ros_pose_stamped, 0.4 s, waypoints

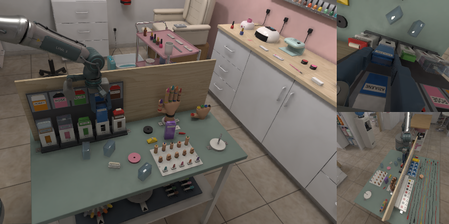R 585 -229 184, 1 4 -100, -78 63 2, 49. Base. Camera -51 -821 878, 73 28 -63, 44 -89 12
pose: {position: {x: 0.5847, y: -0.2287, z: 0.1844}, orientation: {x: -0.430, y: 0.903, z: 0.015, w: 0.013}}
gripper: {position: 0.0490}
base: {forward: 0.0000, left: 0.0000, turn_left: 0.000}

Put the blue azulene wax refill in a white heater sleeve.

pose: {position: {x: 0.5851, y: -0.2285, z: 0.1336}, orientation: {x: -0.429, y: 0.903, z: 0.014, w: 0.013}}
gripper: {position: 0.0432}
base: {forward: -0.0001, left: -0.0002, turn_left: 0.000}
